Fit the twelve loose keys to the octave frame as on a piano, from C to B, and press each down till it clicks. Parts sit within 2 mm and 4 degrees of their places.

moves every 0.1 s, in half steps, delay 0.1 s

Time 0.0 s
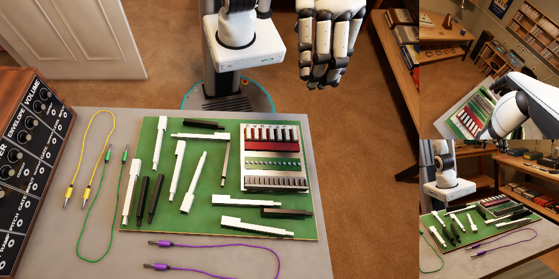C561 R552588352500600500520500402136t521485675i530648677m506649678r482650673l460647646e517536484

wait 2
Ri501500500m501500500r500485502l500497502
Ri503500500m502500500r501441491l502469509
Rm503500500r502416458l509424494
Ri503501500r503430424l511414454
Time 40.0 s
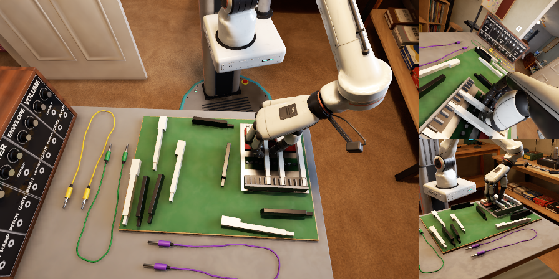C561 R536655328497600501400497501017t521547676i533586678m509585678r486559582l469558574e538550421

Rr500499505
R500496502r500500504
R500488502r500500503l500500502
R500480502500502498500r500500503l500500503
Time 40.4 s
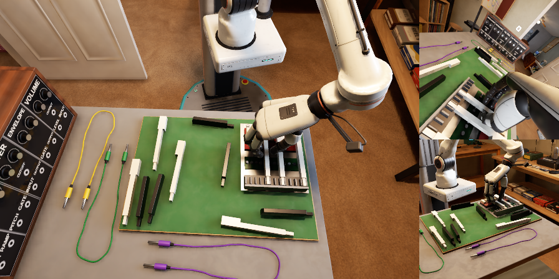C561 R536654328497600501400497501020t521546677i533587678m509587678r486557589l469556581e538550421

R504474501499504494500r500500503
R510478500500506484500r500500503l501500502
R518486500498510473500
R516496500498510475500r500500502l501500501
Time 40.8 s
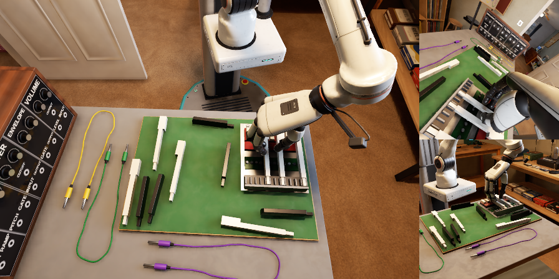C561 R539650328505600501400505505020t521546677i533587678m509587678r486557593l470556584e537549423

R508504502499506487500
R500510502
R491514502
R489518503
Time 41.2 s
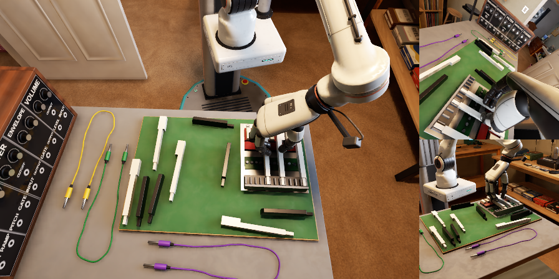C561 R541651327513599500401513509019t521546677i533585677m509587678r486557594l470556585e535548423

R488522505i501503501
R491524504
R495520505i502508503m500503502
Ri503511504m500505503
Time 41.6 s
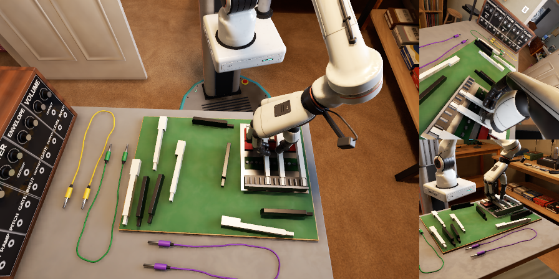C561 R539652327513599499401513509013t521546677i532579675m509582676r486557594l470556585e535548423

Ri503513505m500506504
Ri503514505m500507504
R498508501502498499500i503516505m500508504
R497488497502494500500i504517505m501509504
R489478477501478502500i504518504
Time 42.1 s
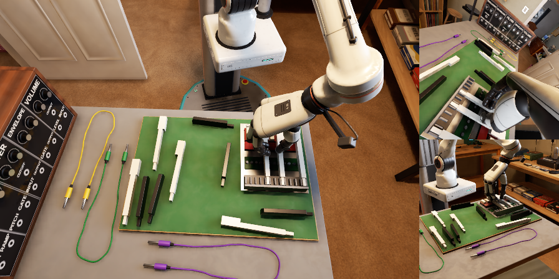C561 R539652327513599500401513508015t521546677i533580677m509584677r486557594l470556585e535548423

R482482448501456504500i501508501m500502500
R478490429499442506500i498494498m500497498
R479494423497436505500i498490498m500496498
R479496423494434507500
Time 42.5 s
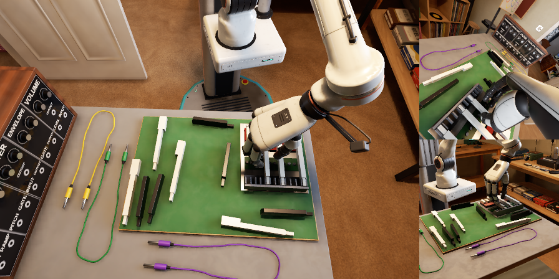C561 R536649318510599504403511480025t521546677i535595680m509590679r486557594l470556585e534549422

R479496425492434506500i499496499
R477496425493434504500m500499500
R477496425491436504500
R477496425489436503500
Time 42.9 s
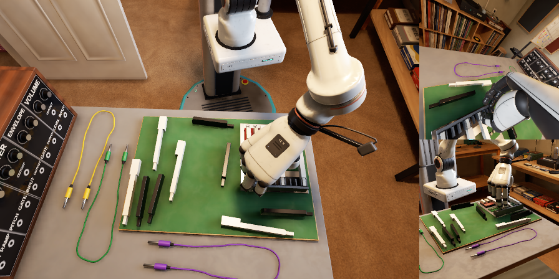C561 R531649301504600506423507436020t521546677i534586678m509587678r486557594l470556585e531550419

R478496427489436502500
R478498429489438502500
R478506437490444500500
R482510448490454500500
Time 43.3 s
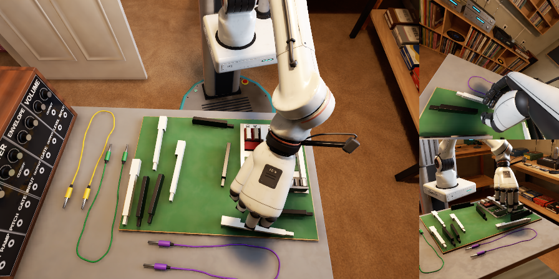C561 R527649285499600503462502408019t522546677i533586678m509587678r486557594l470556585e526553414

R486516464492470500500
R492518482494484499500
R498512493
hold
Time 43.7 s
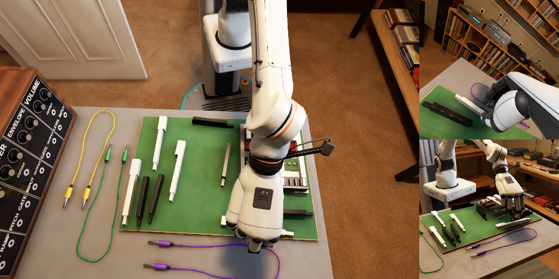C561 R524653276498600499486499401019t522546677i533586678m509587678r486557594l470556585e522557409

hold
hold
R500500502498500500500
R500502502
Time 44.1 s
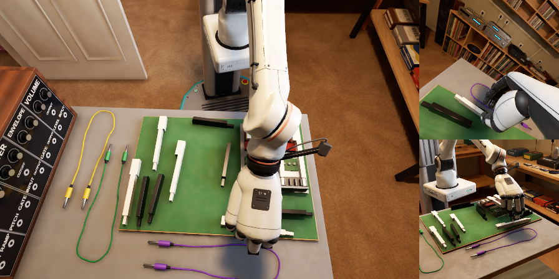C561 R524653276499600498486498401019t522546677i533586678m509587678r486557594l470556585e522557409

R501514502
R501524502500500498500
R501528502
R500522502
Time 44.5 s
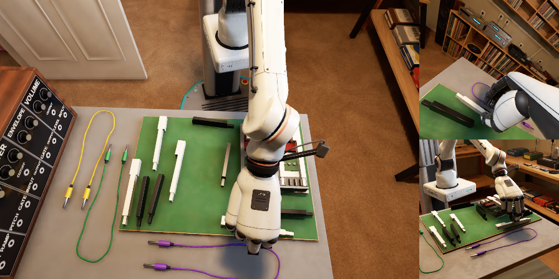C561 R524657276499600498486498401019t522546677i533586678m509587678r486557594l470556585e522558409

R500516502
R500510502
R500504502
hold
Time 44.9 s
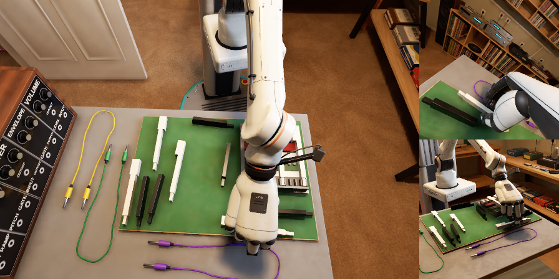C561 R524661276500600498486498401019t522546677i533586678m509587678r486557594l470556585e522559407

hold
Rt500504500i500496500m500495500
Rt500505500i500495500m500494500
Rt500505500i500495500m500494500
Rt500505500i500495500m500494500
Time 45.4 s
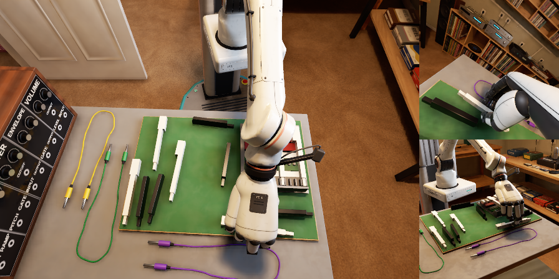C561 R524661276500600498486498401013t522549677i534583678m509583678r486557594l470556585e522559407

Rt500502499i500499499m500498499
Rt500507498i499497499m499497498r500500498l500500498
R500500502t501513496i499495498m499495497r500500496l500500496
Rt501516495i499493498m499493497r500500496l501500496
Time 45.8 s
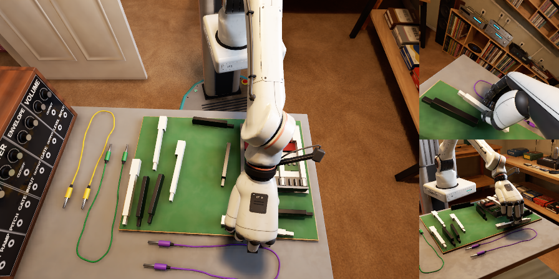C561 R524661276500600498486498401010t522550677i534581678m509581678r486557594l470556584e522559407

Rr500500496l501501496
Rt501515495i499492497m500492496r500500496l501501496
Rr500500496
Rr500501496l500501497
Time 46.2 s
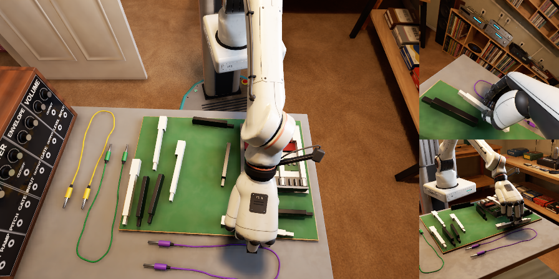C561 R524661276500600498486498401008t522552676i534581678m509581678r486557588l470557579e522559407

Ri498493498m499492497r499501496l500501497
R500490502
R500466502r499501496l500501497
R498442508500506500500
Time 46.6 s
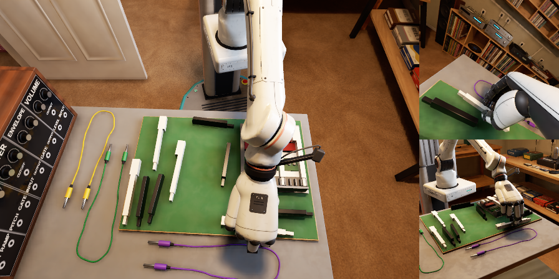C561 R524661276500600498486498401008t522552676i534581678m509580678r486558583l470558575e522559407

R498430526500518500500
R500434543500532500500r500502499l500501499
R500458560502546500500
R500482568502554500500
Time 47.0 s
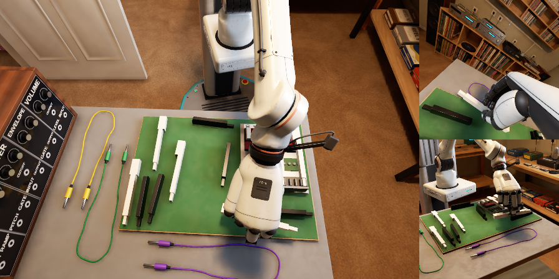C561 R524648280500600497474498404007t522552676i534581678m509580678r486559580l469559573e523553414

R498496576501560502500r500502499
R497498582503566503500
R498498586504568501500
R498500586504568501500
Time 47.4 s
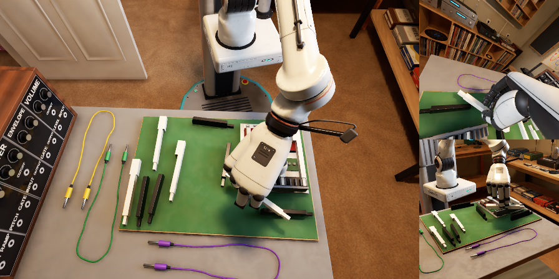C561 R524646296500600498435498424007t522552676i534581678m509580678r486561580l469560572e527547423

R498500586504568501500
R498502586506568501500
R499504588506568501500
R498508584506566499500
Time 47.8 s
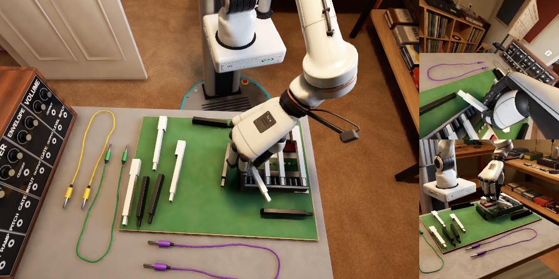C561 R523645314499600498406499466007t522552676i534581678m509580678r486561579l469560572e530545427

R497516563506550499500
R499522537506530499500
R500518516504514501500
hold
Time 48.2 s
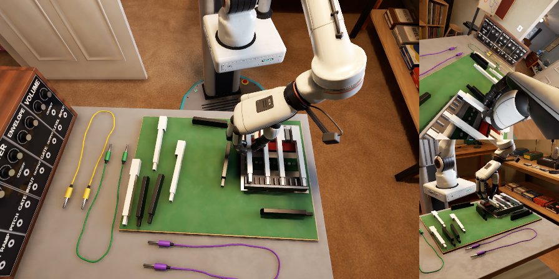C561 R523648328499600500400499502007t522552676i534581678m509580678r486561579l469560572e532546426

R499500504
hold
hold
R498500501502498500500
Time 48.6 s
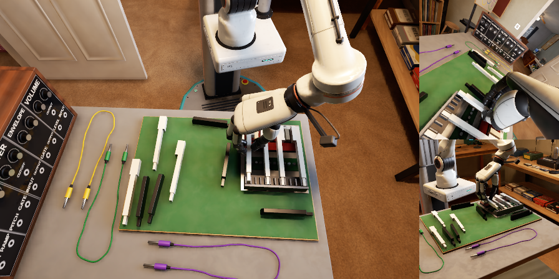C561 R523649328499600501400499504007t522552676i534581678m509580678r486561579l469560572e532547425

R498502501502496500500
R498508501
R499516504
R499520504
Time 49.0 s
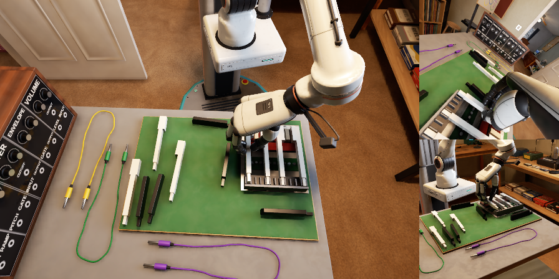C561 R523651328498600502400498502007t522552676i534581678m509580678r486561579l469560572e532547425

R500518502
R500512502
R500508502
R499504504
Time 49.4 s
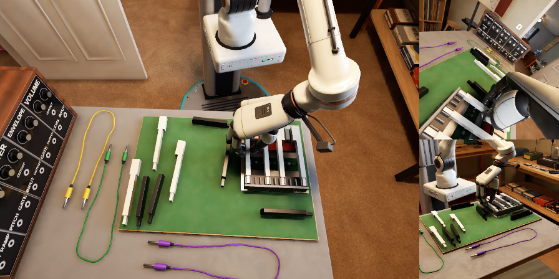C561 R523655328498600502400498502007t522552676i534581678m509580678r486561579l469560572e533548423

hold
hold
R498500501t501512497i499494498m499494497
Rt500504499i500498499m500498499
Rt500499500i500501500m500501500
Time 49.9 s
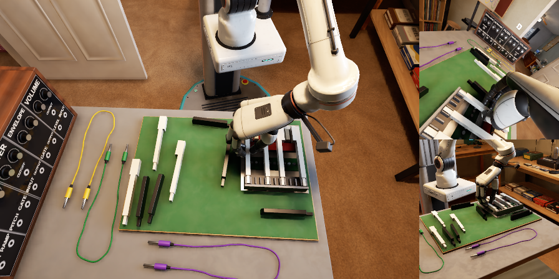C561 R523655328498600502400498502008t522552677i534581678m509580678r486561579l469560572e533548423

Ri500502500
R500500502t500499500i500502500m500502500
Rt500498500i500503500m500503500
Rt500496500i500504500m500505500
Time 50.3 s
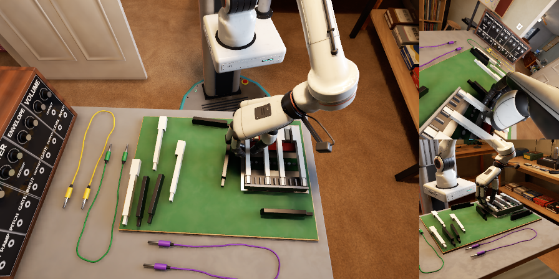C561 R523655328498600502400498502012t521549677i534583678m509582678r486561579l469560572e533548423

Rm500503500
Rt500498500m500503500r500500504l500500503
Rr500499506l501497507
Rm500501500r500497510l500498505
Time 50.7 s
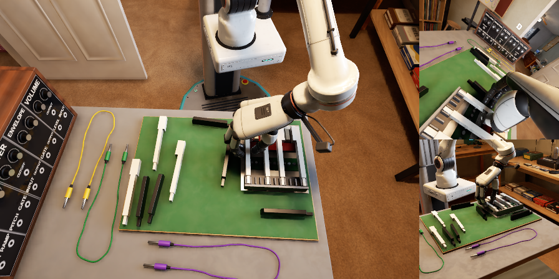C561 R523655329498600502400498502019t521546677i534586678m509587678r486561582l469559574e533548423

R500492502r500498506l501497507
R500484502r499500504l501499505
R502476500499502496500r500500503l501498504
R508472502500504492500r500500503l500500502
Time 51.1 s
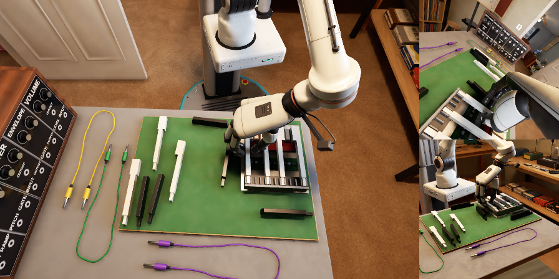C561 R523653329499600502400499502020t521546677i534586678m509587678r486559590l470556582e533548424

R516480502500506484500l500500502
R525492500500510475500r500499502
R518502500498508481500l501500501
R506506501
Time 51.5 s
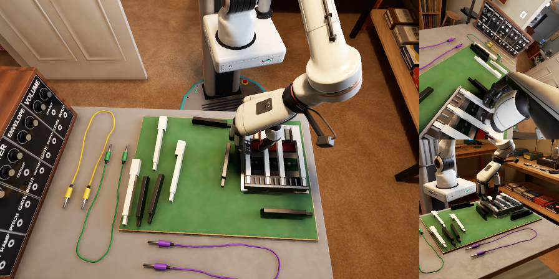C561 R528650328512599501401512508020t521546677i534587678m509587678r486558593l469556584e531547425

R497510503500500498500
R495514503
R495520505
R495524505i501503501
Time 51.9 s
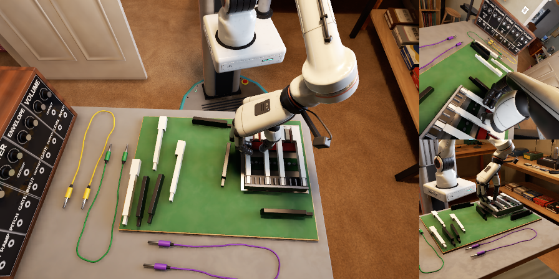C561 R527651328513599500401513509017t521546677i533583677m509586678r486558593l470556585e531547425

Ri501505502
Ri501507503
Ri501509503m500505502
Ri502510504
R501518504i502511504m500506502
R495502505i502512504
R485486503i502513504m500505502
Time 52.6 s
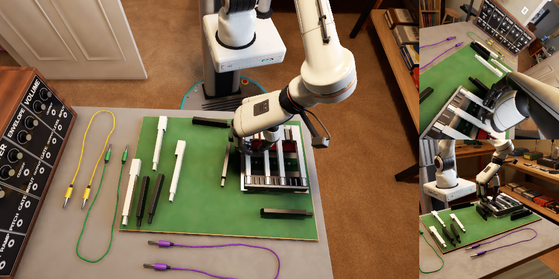C561 R527652328513599500401513509016t521546677i533581677m509585677r486558593l470556585e530547425

R452482495501502502500i502513503
R420486489501502506500i501503500m500498500
R405494485501500506500i499495498m500497499
R403496485500502508500i499493498
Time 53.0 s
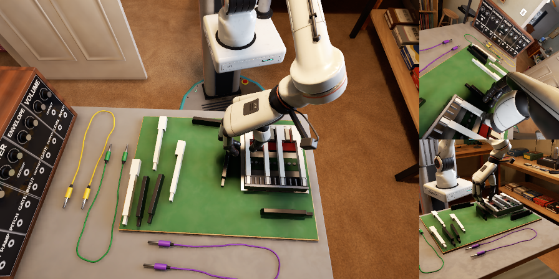C561 R517649327511599501401511510025t521546677i535594680m509590679r486558593l470556585e528546425

R401498484500502510500i499494499
R403500483500502510500
R403498485500502510500
R403498485500502510500
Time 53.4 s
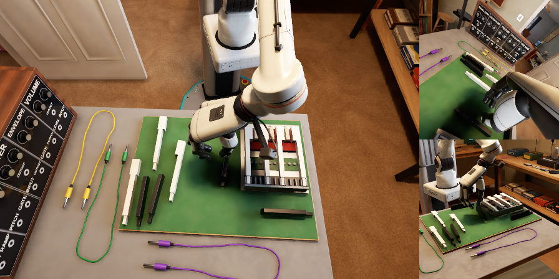C561 R496649323506600502401505511020t521546677i534587679m509587678r486558593l470556585e522548421

R405504485500500510500
R409510484500500510500
R434518490
R468522494499502504500
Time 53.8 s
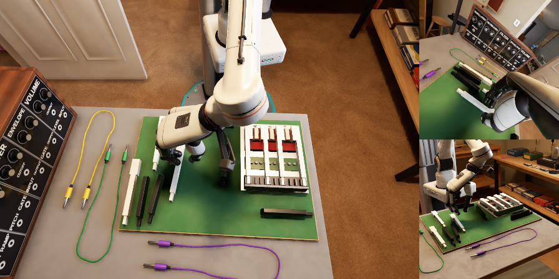C561 R475650319500600502401499511020t521546677i534586678m509587678r486558593l470556585e517551417

R490518500
hold
hold
hold
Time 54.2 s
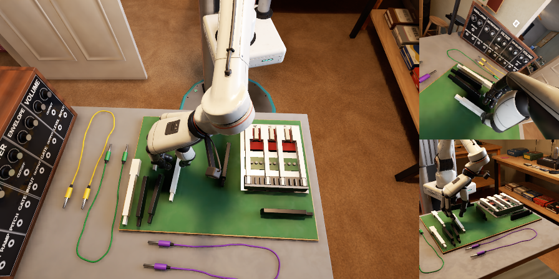C561 R471654318498600502401498512020t521546677i534586678m509587678r486558593l470556585e515553415

hold
hold
R501510502
R502522500
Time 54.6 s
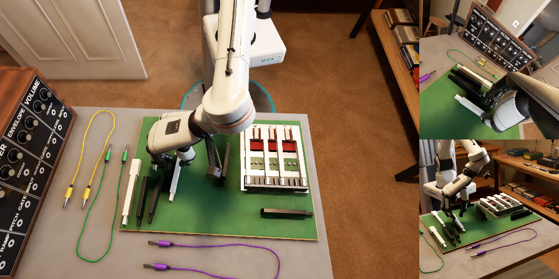C561 R471654318498600502401498512020t521546677i534586678m509587678r486558593l470556585e515553415

R502528500
R500524502
R499516504
R500510502
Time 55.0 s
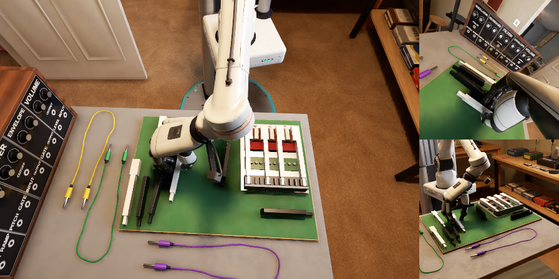C561 R471660318498600502401498512020t521546677i534586678m509587678r486558593l470556585e515554413

hold
hold
hold
Rt500503500i500496500m500497500
Rt500505500i500493500m500495500
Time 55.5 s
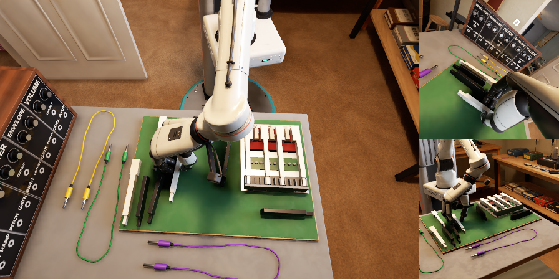C561 R471661318498600502401498512019t521546677i534586679m509587678r486558593l470556585e515555412

Rt500505500m500495500
Rt500505500i500493500m500495500
Rt500500499i500498499m500495500
Rm500495500
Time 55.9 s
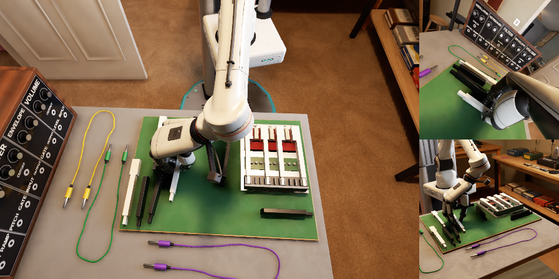C561 R471661318498600502401498512010t521550677i534580679m509581678r486558593l470556585e515555412

Rt500508498i499495498m500498499l500500499
Rt501515496i499493498m500498497r500500496l500500496
Rt502520495i498491498m500496497l501500496
Rt502518495i498491497m500494497r500500496l501501496
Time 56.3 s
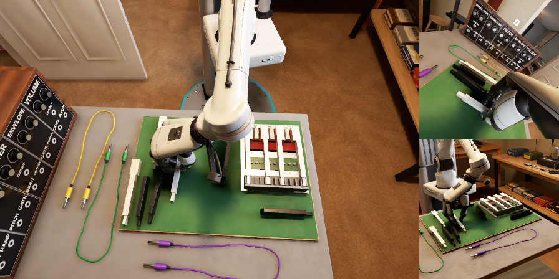C561 R471661318498600502401498512008t521550677i534579678m509581678r486557591l470556582e515555412

Rt502516495m499492497r500500496l501501496
Rr500500496
Rr500501496l501501497
R500496502r500501496l500501497
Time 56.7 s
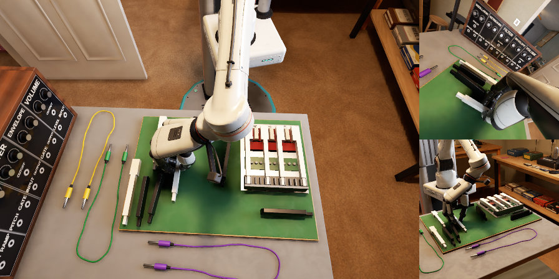C561 R471661318498600502401498512007t521551677i534579679m509581678r486557586l470557578e515555412

R501476502
R503452503t503516495r499501496l500501497
R519432505
R539430507
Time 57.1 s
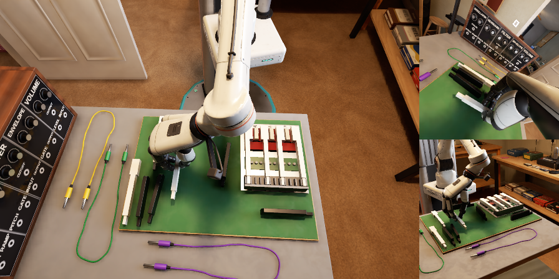C561 R472654318498600502401498512007t521551677i534579679m509580678r486559582l470558574e515553414

R568450510r500502498l500501498
R589476513500498500500
R602494514
R602498514
